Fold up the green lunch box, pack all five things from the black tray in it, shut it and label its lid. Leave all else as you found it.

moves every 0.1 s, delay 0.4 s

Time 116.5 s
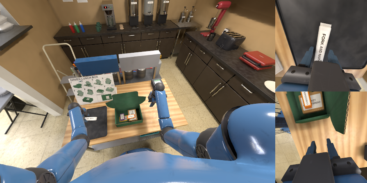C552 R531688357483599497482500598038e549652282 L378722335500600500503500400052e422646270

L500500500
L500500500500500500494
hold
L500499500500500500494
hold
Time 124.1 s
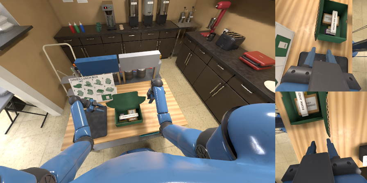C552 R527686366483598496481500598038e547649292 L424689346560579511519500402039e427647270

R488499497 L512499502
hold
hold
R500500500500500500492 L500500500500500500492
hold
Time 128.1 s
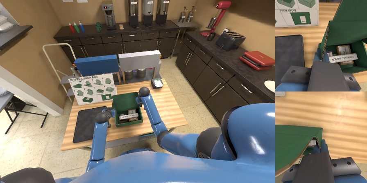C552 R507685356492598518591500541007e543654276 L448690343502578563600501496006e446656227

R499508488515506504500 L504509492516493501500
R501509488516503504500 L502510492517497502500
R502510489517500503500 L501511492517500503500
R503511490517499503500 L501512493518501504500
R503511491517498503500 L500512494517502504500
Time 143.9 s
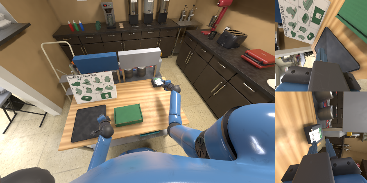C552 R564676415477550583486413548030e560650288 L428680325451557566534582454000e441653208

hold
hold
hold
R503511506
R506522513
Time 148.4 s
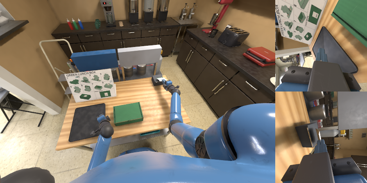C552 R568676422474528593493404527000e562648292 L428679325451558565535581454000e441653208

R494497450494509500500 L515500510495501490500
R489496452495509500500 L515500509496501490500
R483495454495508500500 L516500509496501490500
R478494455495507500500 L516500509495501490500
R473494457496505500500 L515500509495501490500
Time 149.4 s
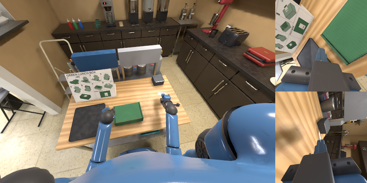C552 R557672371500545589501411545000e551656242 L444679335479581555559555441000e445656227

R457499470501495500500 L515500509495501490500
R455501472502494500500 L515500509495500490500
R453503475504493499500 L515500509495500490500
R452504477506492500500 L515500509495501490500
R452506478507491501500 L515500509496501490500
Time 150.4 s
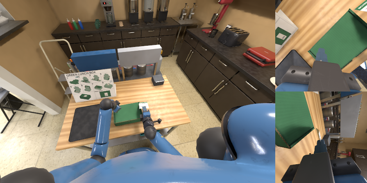C552 R512671339488537592493407536000e577649230 L461679345513591539572519433000e447656247

R479504493505496502500 L507499505498500495500
R490502496 L504499502499501497500
hold
L501500500500500500500
hold
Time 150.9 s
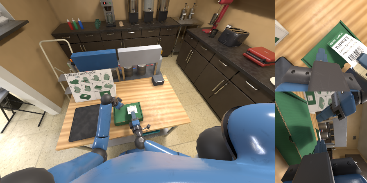C552 R490675330474518595496402518000e578652243 L469680349528590533573502432000e448654255

R499502501 L501500500
R496511502500499500500 L509502502
R494520502 L518504504
R495520501499500500500 L525506506
R497517499497500500500 L528508506
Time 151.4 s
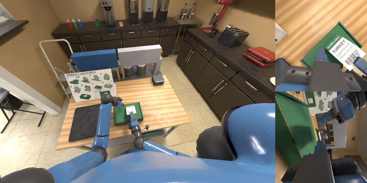C552 R488675330473517595496402517000e577652245 L469680350530590532573500432000e447654256

R499515497496499499500 L524506505
R500513497496499499500 L516505504
R501508498 L508509502
R500502499 L502513500
L500515499
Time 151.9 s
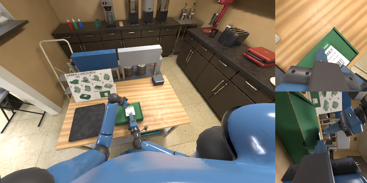C552 R486685330472520594496402519000e574653246 L481683352530590532573500431000e450653258

L500514500
L500509500
hold
hold
R500499500500500500514
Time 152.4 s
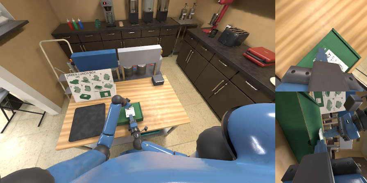C552 R486688330472523593495403522000e575653246 L484689353530590532573500432000e451653258

R500498500
R501497500
R502497499
R502498499
R503499499
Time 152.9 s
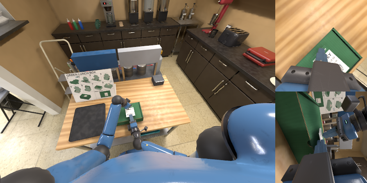C552 R486687330472522593495403522000e574653246 L484689354530590532573500432000e451653258

R510499495
R518498491
R525494491
R532490495500501500540 L500504500
R539486500500504500540 L500498498
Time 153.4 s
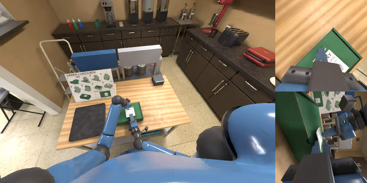C552 R488686329472522593495403522014e575653246 L484689354530590532573500432000e451653258

R544483503500507499540 L501492495
R546482505501512498540 L503493486
R544484506501516497500 L504501477
R536487506501515497500 L503507482
R527490505501512498500 L501510493
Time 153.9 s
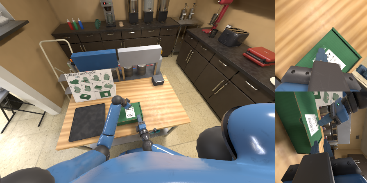C552 R505681326476523594495403523027e588648239 L484689353530590532573500432000e451653258

R515495503 L500508499
L500504500
R500500502500501500500 L501498499
L501491496
L503492486
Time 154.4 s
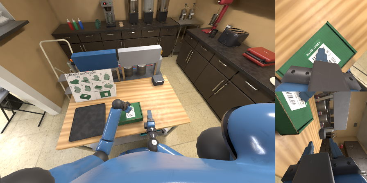C552 R525674329499522597496403522054e592644231 L486690346530590533573500432000e450655252

R500500499 L505500477
L504508483
L501511494
L500508499
L500504500
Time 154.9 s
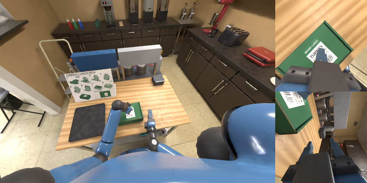C552 R525674329500523597497403523060e592644230 L487688341530590532573500432000e450655249

L500497499
L501491496
L503492486
L505499477
L504507483
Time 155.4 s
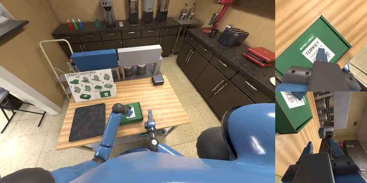C552 R525674329500522597497403522060e592644231 L487690338530590532573500432000e449656245

L501511493
L500509499
L499502501
L495490500
L488477499500500500540
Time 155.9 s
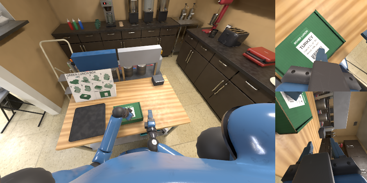C552 R525674329500522597497403522060e592644231 L489690332530590532573500432000e448657240

L474475497503500501540
L460482495506500501540
L453488494508499501540
L451490494508499502540
L451491494508500503527
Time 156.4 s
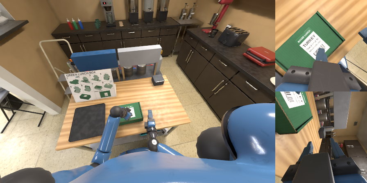C552 R525674329500523597497403523060e591644230 L485684331530590533573501431000e447657238

L454492495508500502500
L464494497506499502500
L476496498504499502500
L487498499
hold
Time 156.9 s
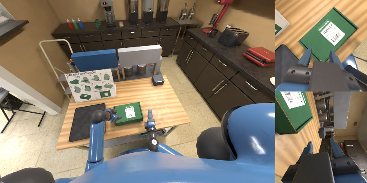C552 R525674329500522597497403522060e592644231 L459677327527585545573513433061e446656227

L500500500500500500500
hold
hold
hold
hold
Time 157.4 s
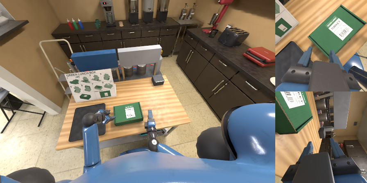C552 R525674329500522597497403522060e592644231 L450676327526583550573517434061e448656224

hold
hold
hold
hold
L500500500
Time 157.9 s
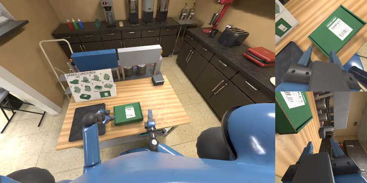C552 R525674329500522597497403522060e592644231 L450676326526583550573517434061e448656224

hold
hold
hold
hold
hold
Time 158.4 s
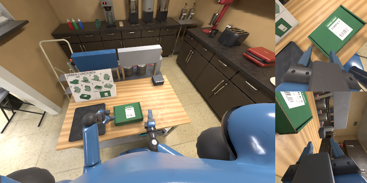C552 R525674329500522597497403522060e592644231 L450676326526583550573517434061e448656224

done
